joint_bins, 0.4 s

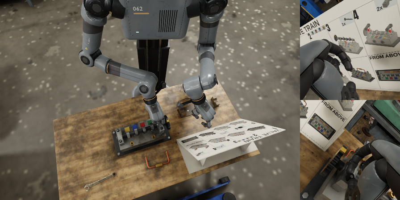R joints 7 27 -62 114 -10 -67 51, 408 16 931, 1 1 -100, 93 36 2, 0, tips 14 34 107, 25 57 109, 6 45 63, -13 41 57. L joints -10 13 -10 130 159 96 -125, 441 222 994, 3 1 -100, -66 -76 -2, 11, tips 17 -27 108, 26 -65 109, 6 -44 75, -13 -40 67. Torso joints 829. Base. Camera 720 -25 1819, -43 0 -90, 1 100 0

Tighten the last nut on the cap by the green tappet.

115 101 131 114 91 97 170 0 128 128 128 128 128 128 128 128 128 128 128 128 128 128 128 128 128 128 128 30 128 128 128 128 128 128 128 128 128 128 128 128 128 128 128 128
